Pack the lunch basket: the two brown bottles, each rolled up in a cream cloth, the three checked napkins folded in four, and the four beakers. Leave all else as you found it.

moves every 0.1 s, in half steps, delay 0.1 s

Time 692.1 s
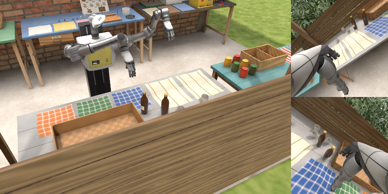C538 R481716614500600500541500409104t509490633i525612635m507613635r489613631e387678613 L561715756500600500459500591104t509510633i525388635m507387635r489387631e516731822

B500559500
B499556500
B500554500
B500552500
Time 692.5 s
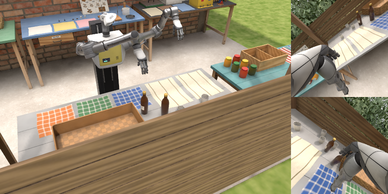C538 R502716623500600500541500409104t509490633i525612635m507613635r489613631e408678622 L582715766500600500459500591104t509510633i525388635m507387635r489387631e538731831

B500549500
B500546499
B500543499
B500541500
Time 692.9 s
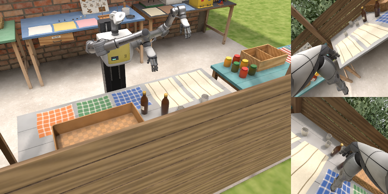C538 R519716631500600500541500409104t509490633i525612635m507613635r489613631e425678630 L600715773500600500460500591104t509510633i525388635m507387635r489387631e555731839

B500537500
B500534500
B500531500
B500528500
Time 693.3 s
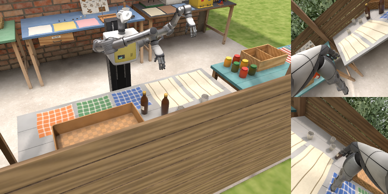C538 R533716637500600500541500409104t509490633i525612635m507613635r489613631e439678636 L613715779500600500459500591104t509510633i525388635m507387635r489387631e569731845

B500524500
B500520500
B500517500
B500514500
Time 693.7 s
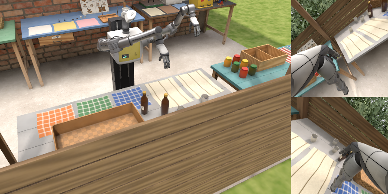C538 R541716641500600500541500409104t509490633i525612635m507613635r489613631e447678639 L621715783500600500460500591104t509510633i525388635m507387635r489387631e577731848

B499510500
B500506500
hold
hold
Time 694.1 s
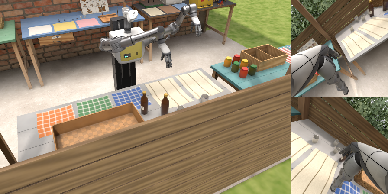C538 R543716642500600500541500409104t509490633i525612635m507613635r489613631e449678641 L624715784500600500459500591104t509510633i525388635m507387635r489387631e579731849

hold
hold
hold
hold
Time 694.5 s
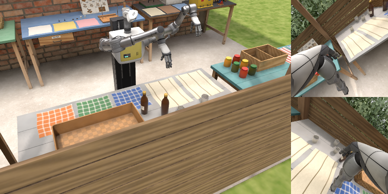C538 R543716642500600500541500409104t509490633i525612635m507613635r489613631e450678641 L624715784500600500459500591104t509510633i525388635m507387635r489387631e579731849

hold
hold
R474502499
R450504497
R423508495
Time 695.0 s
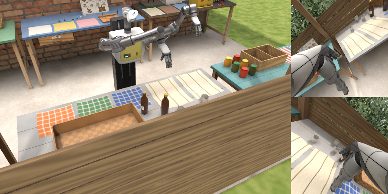C538 R541716642500600500541500409104t509490633i525612635m507613635r489613631e445678639 L624715784500600500460500591104t509510633i525388635m507387635r489387631e579731849

R406510494
R397512494
R396512493
R397512494
